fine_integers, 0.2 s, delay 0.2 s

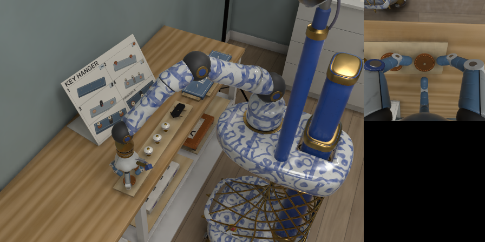R 424 435 35, 0 0 -100, 47 88 0, 55, tips 0 -36 137, 31 18 136, -31 18 136. Base. Camera -153 1157 1265, 31 -63 -71, -89 -45 1
42350,43495,3508,7635,30468,22,5519,0,-3563,13667,3084,1770,13645,-3083,1778,13645,0,0,0

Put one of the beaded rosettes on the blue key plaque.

42402,43466,1856,7634,30448,71,5543,0,-3521,13625,3111,1789,13655,-3109,1797,13654,2,1,-1
